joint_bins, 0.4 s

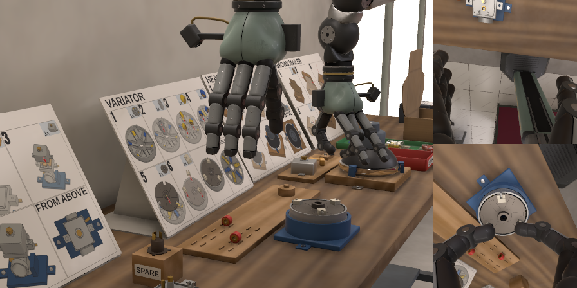R joints 126 49 -121 123 -74 20 15, 438 -241 1016, -4 3 -100, -82 57 5, 21, tips 0 -20 128, 23 103 129, 0 19 131, -23 102 129. L joints -22 137 46 125 -72 41 -111, 414 254 1152, 0 0 -100, 0 -100 0, 126, tips 0 76 145, 23 -74 147, 0 -74 147, -23 -74 147. Torso joints 732. Base. Camera 110 1018 1309, 41 -89 -21, -91 -42 0

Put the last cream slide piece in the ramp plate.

141 126 127 127 125 140 127 43 128 128 128 128 128 128 128 128 128 128 128 128 127 128 128 128 128 127 128 255 128 128 128 128 128 128 128 128 128 128 128 128 129 128 128 128
